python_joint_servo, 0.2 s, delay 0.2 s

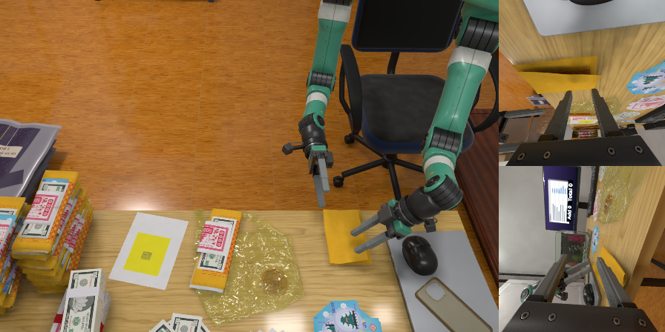R joints -21 6 97 -133 22 44, 475 53 92, 80 60 -5, -4 -3 -100, 58. L joints 12 42 75 -147 99 125, 524 182 59, 34 -47 -81, 81 59 -1, 38. Torso joints 137. Base. Camera 1151 256 998, -54 -35 -76, -56 82 2
right.servo_j([-0.364, 0.099, 1.692, -2.326, 0.387, 0.777])
right.gripper.move(0.058)
left.servo_j([0.215, 0.732, 1.310, -2.572, 1.736, 2.178])
left.gripper.move(0.038)
torso.move(0.137)
base.move(0.000, 0.000, 0.000)

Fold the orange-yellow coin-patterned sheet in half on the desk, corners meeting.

right.servo_j([-0.432, -0.093, 1.742, -1.971, 0.225, 0.403])
left.servo_j([0.180, 0.734, 1.174, -2.615, 1.612, 2.125])
